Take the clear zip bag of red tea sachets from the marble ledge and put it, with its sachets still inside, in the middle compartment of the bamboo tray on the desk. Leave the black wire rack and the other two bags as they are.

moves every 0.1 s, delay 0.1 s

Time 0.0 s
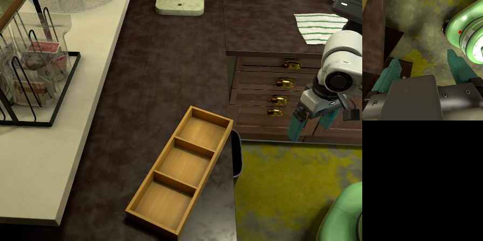C549 R580658379498600495591504542094e652598341

hold
R500498500
R500494500e500494500
R500488500e500487500
R500482500e500482500
R500477500e500480500
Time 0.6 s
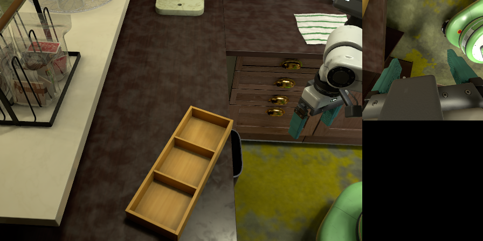C549 R580654379498600495591504542094e652595341

R500474500e500477500
R500475500e500476500
R501476500e500477500
R501477500e500478500
R500477500e500477500
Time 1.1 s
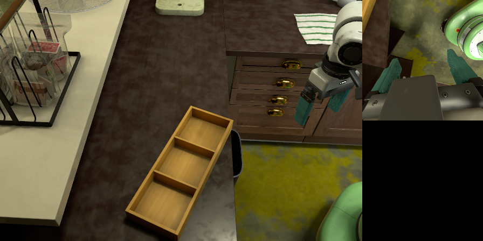C549 R580641379498600495591504542094e653583341

R500477500e500477500
R500478500e500477500
R500477500e500477500
R500476500e500477500
R500477500e500477500
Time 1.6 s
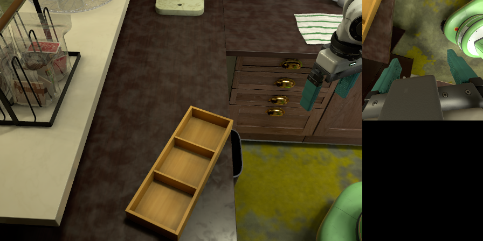C549 R580629379498600495591504542094e653571341

R500479500e500478500
R500479500e500479500
R500479500e500480500
R500481500e500481500
R500485500e500483499
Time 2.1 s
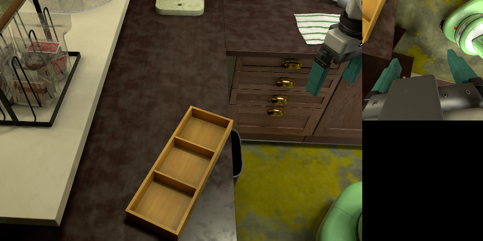C549 R580617379498600495591504542094e653559341

R501491501e500488499
hold
R500500500
hold
hold
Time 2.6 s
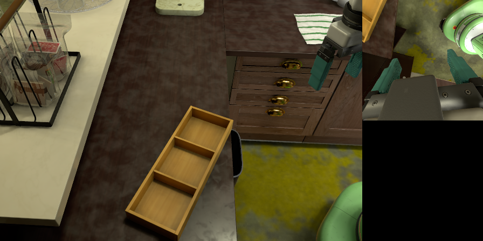C549 R580614379498600495591504542094e652554341

hold
R490498502502498502464
R479497504503495505500
R467495506505493508500
R458494507507491511500e481509500
R451493508508489512500e479509500
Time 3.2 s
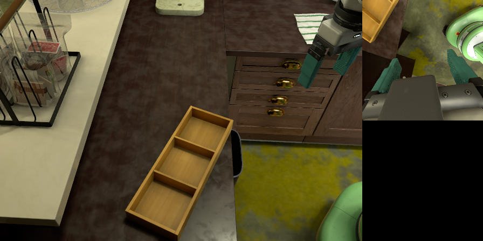C549 R572613380492600499588507547094e648557340

R449493508508489513500e477511501
R448493508508489513500e477513501
R448493508508489513500e477513502
R448492508508488513500e477512503
R449492508508488514500e477512504
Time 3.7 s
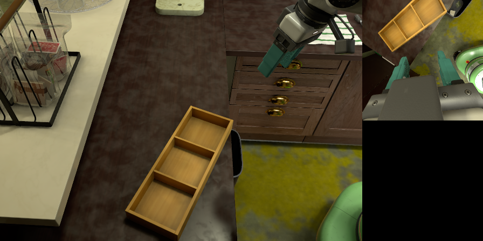C549 R545610385470595510574517566058e636562341

R449491508508489514500e476513505
R448491507508489513500e475513506
R448492507509488513500e476510507
R448492507508488514500
R449491507508489514500
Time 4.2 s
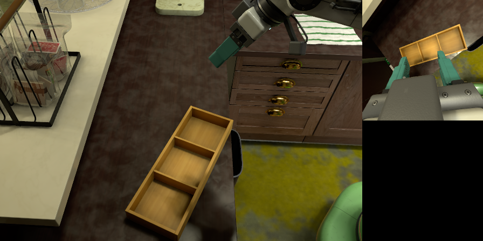C549 R518606389446583515553520582058e623568344

R449490506508489513500
R449491506508488513500e472508513
R448491506508488513500
R449491506508489514500
R449490506508489514500e472507517
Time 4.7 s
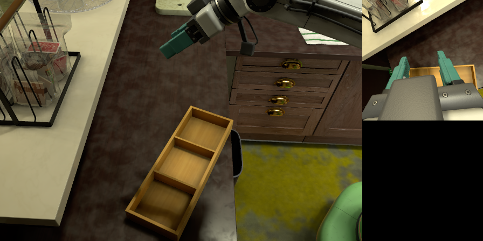C549 R490601393426566513531516594058e608574351

R450490505508488513500
R451490505508488513500
R453491505508489513500
R458491505507490512500
R468493503505492509500e479513521
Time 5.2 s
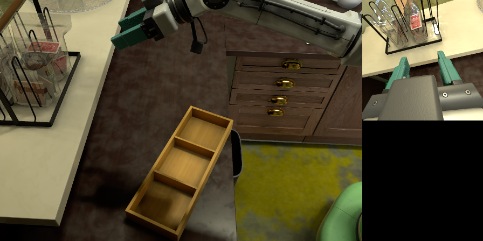C549 R464597396411546505508505600058e592578362

R479495502503495506500e485512516
R490497500501497503500
R497498500
hold
hold
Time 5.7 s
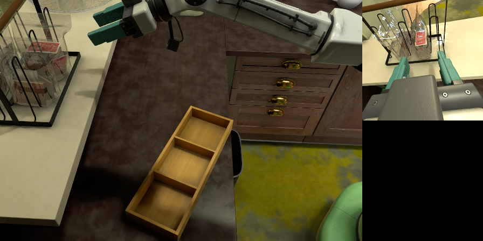C549 R454595397407538499499500600058e586582369

R492501499500500503500
R482501499500501505500e491511512
R474503499500501506500e486517520
R472504499500501507500e483513523
R474503499500501507500e484505522
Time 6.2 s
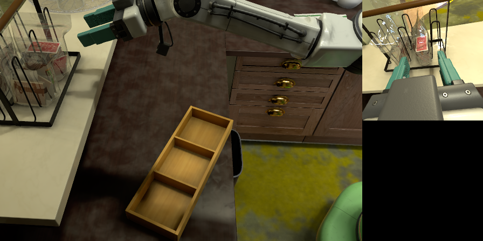C549 R447595396405532500500500600058e582586374

R477501500500501506500
R480500500500500505500
R482501500500500503500
R482499500500500503500
R482498500500500503500
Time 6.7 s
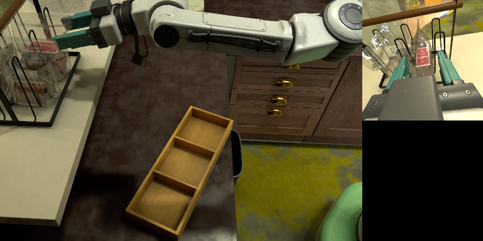C549 R435597396403523502502500600058e574588386

R483497501500500503500
R486501500500500503500
R492504499
hold
hold
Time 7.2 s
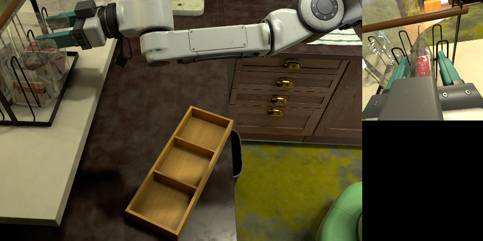C549 R427597397402519502502499600058e567589402

hold
hold
hold
R500498500
hold
hold
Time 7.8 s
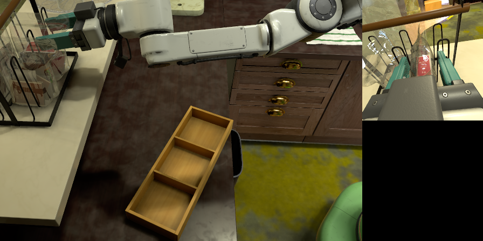C549 R427597396402519502502500600058e567590402

hold
R501499500
R502499500500500500497
R502499500
hold
